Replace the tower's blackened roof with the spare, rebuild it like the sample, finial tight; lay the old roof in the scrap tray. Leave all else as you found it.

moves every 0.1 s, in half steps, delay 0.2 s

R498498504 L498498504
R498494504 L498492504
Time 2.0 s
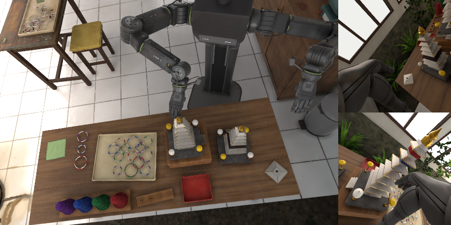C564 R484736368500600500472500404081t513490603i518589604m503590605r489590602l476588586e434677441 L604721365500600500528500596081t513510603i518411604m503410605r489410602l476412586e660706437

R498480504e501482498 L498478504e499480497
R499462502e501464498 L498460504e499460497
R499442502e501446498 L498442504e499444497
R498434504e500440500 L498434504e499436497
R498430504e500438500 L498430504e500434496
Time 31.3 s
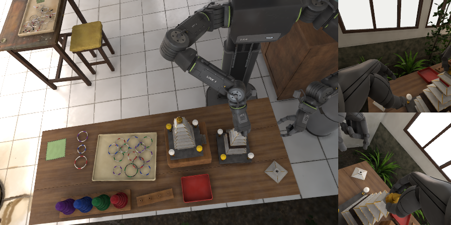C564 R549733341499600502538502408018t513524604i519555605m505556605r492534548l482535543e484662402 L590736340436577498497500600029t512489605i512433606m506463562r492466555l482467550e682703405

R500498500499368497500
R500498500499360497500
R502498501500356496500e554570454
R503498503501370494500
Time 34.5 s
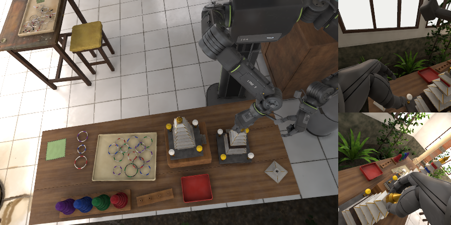C564 R550733341500600500407500463019t512525604i520555605m505557605r492534553l482533548e521653394 L591736339436576498497500600029t512489605i512433606m506463562r492466555l482467550e682703405

R498498504500498500500i499494498r500500498l500500498
R498498504500466500500m499493497r500500498l500500498e488488508
R498498504500422500500
R498498504500382500500r500500498l500500498e410486518
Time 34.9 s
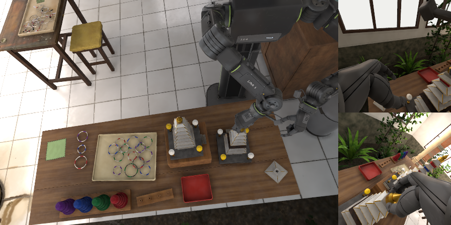C564 R550733341500600500407500464018t512525604i520555605m506556605r492534551l482533546e522653394 L591736340436577498497500600029t512489605i512433606m506463562r492466555l482467550e682703405

R498498504500362500500e367516516
R500498504501354498500e335558514
R498498504501352498500r500501498l500501499e335572523
R498498504499350497500
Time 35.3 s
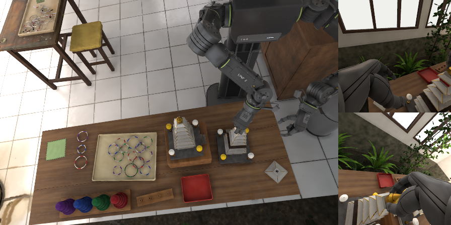C564 R550733341500600501436500423018t513524604i519555605m505555605r492534549l482533544e511651396 L591736340436576498497500600029t512489605i512433606m506463562r492466555l482467550e682703405

R498498504498350499500e384560537
R498498504498356499500
R499498502497364497500
R500498500497370497500t499510498r500501499l500501499e454582505
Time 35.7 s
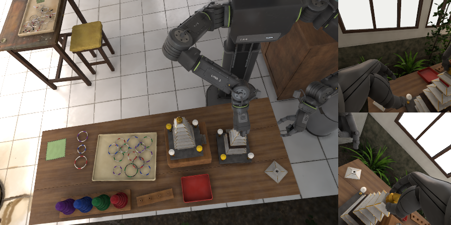C564 R550733341499600502513502401018t513524604i519555605m504555604r492534548l482534543e487660401 L590736340436577498497500600029t512489605i512433606m506463562r492466555l482467550e682703405

R500498500498372495500
R498498499500368496500
R500498500500360496500
R500498500500358496500e560566451
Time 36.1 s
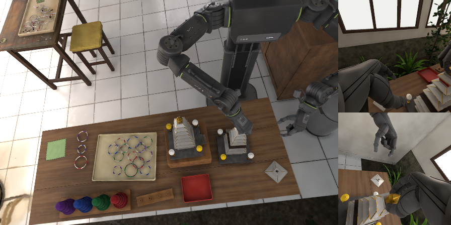C564 R549733341498600501582502442018t513524604i519554604m504555604r492535547l482535542e478671404 L590736340436577498497500600029t512489605i512433606m506463562r492466555l482467550e682703405

R502498501500374496500
R501498503500392496500t498511497i500495499r499501500e580518451
R503500503502408496500e584494457
R503498503501426498500t498506498i500497499m500497499e583462463
